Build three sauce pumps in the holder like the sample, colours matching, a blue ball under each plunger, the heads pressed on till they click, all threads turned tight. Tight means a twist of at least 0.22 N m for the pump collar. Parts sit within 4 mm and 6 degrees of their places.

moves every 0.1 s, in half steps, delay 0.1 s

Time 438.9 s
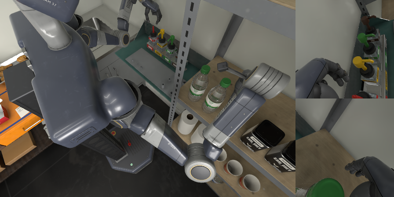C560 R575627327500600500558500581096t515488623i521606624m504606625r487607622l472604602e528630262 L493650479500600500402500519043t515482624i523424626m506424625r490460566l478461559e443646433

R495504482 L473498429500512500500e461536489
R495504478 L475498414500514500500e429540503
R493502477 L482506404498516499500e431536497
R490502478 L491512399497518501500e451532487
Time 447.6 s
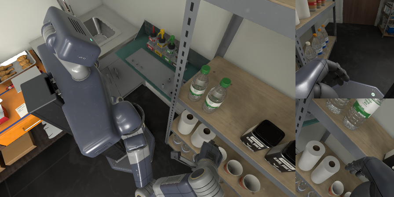C560 R539666273500600500558500581096t515488623i521606624m504606625r487607622l472604602e486678237 L433786341475579444408500540044t515482624i523424626m506423625r490460566l478461559e370698364

R497538501e500540500 L498540499e498540499
R497540501e500542500 L499542502e500540500
R497540501e500542500 L499542502e500540500
R499538502e500540500 L499538502e498540499
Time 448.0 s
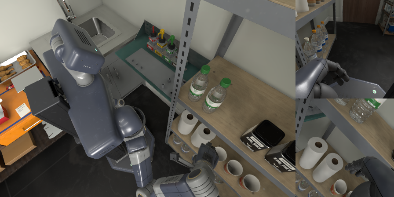C560 R539675272500600500558500581096t515488623i521606624m504606625r487607622l472604602e486687237 L433796341475579444408500540044t515482624i523424626m506423625r490460566l478461559e370707364

R499536502e501538498 L498538499e498540499
R499540502e500540500 L500542500e500540500
R497540501e500542500 L499542502e500540500
R497538501e500540500 L499538502e498540499
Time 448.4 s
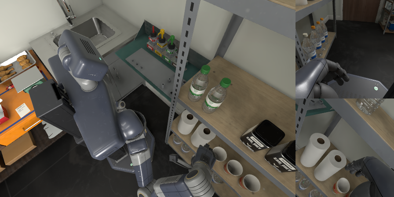C560 R540684272500600500558500581096t515488623i521606624m504606625r487607622l472604602e486696237 L433805341475579444408500540044t515482624i523424626m506423625r490460566l478461559e370716364

R497538501e500540500 L497540501e498540499
R499538502e500540500 L500540500e498540499
R498540504e500540500 L500540500e500540500
R498540504e500542500 L499540502e500540500
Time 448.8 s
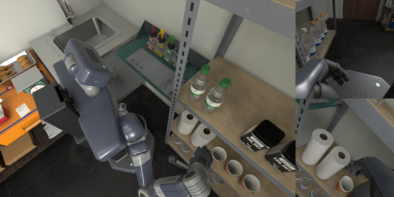C560 R539693272500600500558500581096t515488623i521606624m504606625r487607622l472604602e486705237 L433813341475579444408500540044t515482624i523424626m506423625r490460566l478461559e370725364

R497540501e500542500 L499542502e500540500
R497540501e500540500 L499540502e500540500
R499538502e500540500 L500538500e498540499
R499538502e500540500 L500540500e498540499
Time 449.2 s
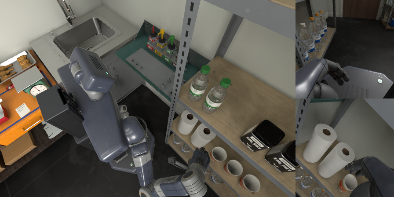C560 R539702273500600500558500581096t515488623i521606624m504606625r487607622l472604602e486714237 L433822341475579444408500540044t515482624i523424626m506423625r490460566l478461559e370734364

R497538501e500540500 L500542500e500540500
R497538501e500540500 L499540502e500540500
R499538502e500540500 L497540501e498540499
R499540502e500540500 L497540501e498540499
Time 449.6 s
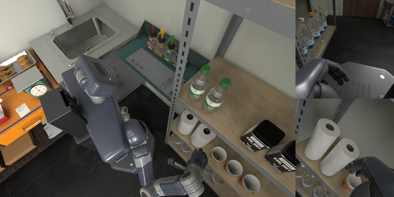C560 R539711273500600500558500581096t515488623i521606624m504606625r487607622l472604602e486723237 L433831341475579444408500540044t515482624i523424626m506423625r490460566l478461559e370743364

R499540502e500542500 L500540500e500540500
R497536501e500538500 L500538500e498540499
R497530501e503534497 L500532500e496536498
R499524502e504528495 L499526502e493532497
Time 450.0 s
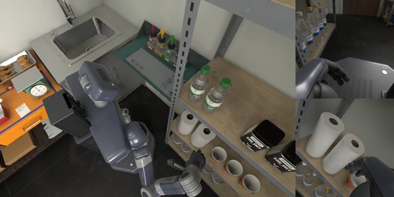C560 R539719273500600500558500581096t515488623i521606624m504606625r487607622l472604602e486731237 L433840341475579444408500540044t515482624i523424626m506423625r490460566l478461559e369752363

R499518502e502520496 L499518502e496524498
R499512502e500512500 L500512500e498512499
Le500504500
hold
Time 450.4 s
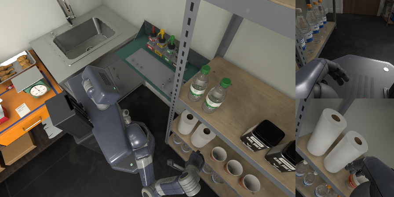C560 R539723273500600500558500581096t515488623i521606624m504606625r487607622l472604602e487734236 L433843341475579444408500540044t515482624i523424626m506423625r490460566l478461559e369755363

hold
L500502500501504498500
R498500499 L500502500503512497500
L501502498506520496500
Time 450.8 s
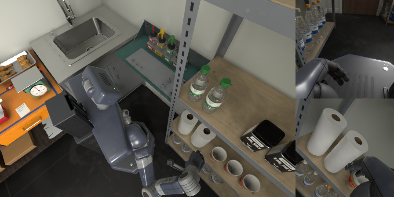C560 R539723273500600500558500582096t515488623i521606624m504606625r487607622l472604602e487734236 L433844341474580446410500543044t515482624i523424626m506423625r490460566l478461559e369756364

L502502496507528494500
L500504496510532493500
L500504496512532492500
L501504494510532492500
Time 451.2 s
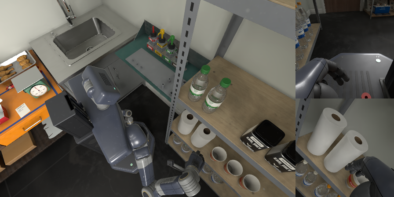C560 R539723272500600500558500581096t515488623i521606624m504606625r487607622l472604602e487734236 L433845340467585459422500563044t515482624i523424626m506423625r490460566l478461559e371758369

L501504494509532489500
L499504493509532489500
L499504493510532487500
L497504492510532487500
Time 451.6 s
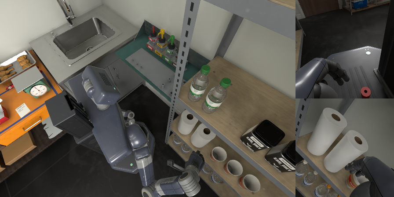C560 R539723272500600500558500581096t515488623i521606624m504606625r487607622l472604602e487734236 L433846339466591474440500580044t515482624i523424626m506423625r490460566l478461559e373760374

L497504492508532486500
L497506492509532484500
L494506493507530484500
L496506494506530483500
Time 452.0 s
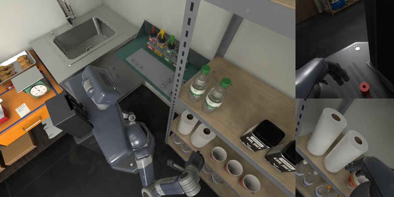C560 R539723272500600500558500581096t515488623i521606624m504606625r487607622l472604602e487734236 L433847338472595488461500592044t515482624i523424626m506423625r490460566l478461559e374762377

L497506492506530483500
L493506490506530483500
L492504490505530480500
L491504487504528477500
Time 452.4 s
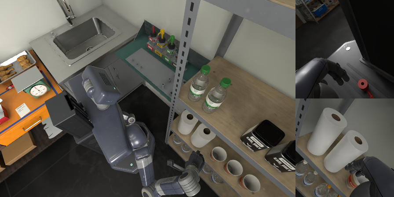C560 R539723272500600500558500581096t515488623i521606624m504606625r487607622l472604602e487734236 L432848336484599497483500599044t515482624i523424626m506423625r490460566l478461559e375762381

L489506486501526478500
L489508486501526478500
L487508485500528476500
L485508484498528475500
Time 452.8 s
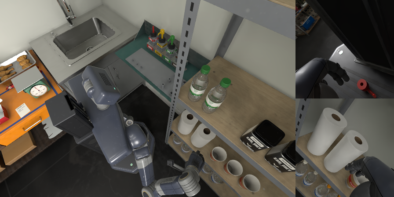C560 R539723272500600500558500581096t515488623i521606624m504606625r487607622l472604602e487734236 L431850333501600500504500600044t515482624i523424626m506423625r490460566l478461559e373761383

L484508486497526477500
L485510489496526479500
L487512490495528478500
L486514492495528478500
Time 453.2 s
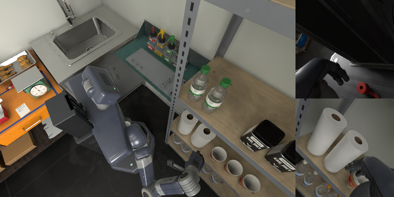C560 R539723272500600500558500581096t515488623i521606624m504606625r487607622l472604602e487734236 L428852330518598495525500597044t515482624i523424626m506423625r490460566l478461559e372761387

L486514492494528480500
L487518494493528481500
L491520496492526483500
L492520499494520489500
